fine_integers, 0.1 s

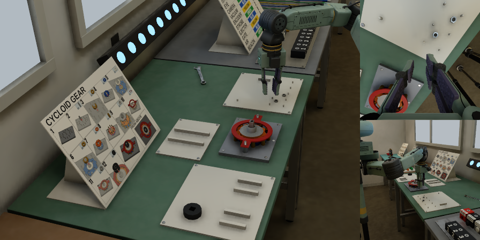R 542 -183 86, 0 1 -100, -98 -20 0, 25. Base. Camera 679 1383 912, 10 -85 -52, -99 -8 -6
54214,-18267,8637,-24350,19781,46,2461,0,0,0

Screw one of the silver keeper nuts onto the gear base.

52267,-22661,8137,-26435,17062,46,2461,-4,-5,1
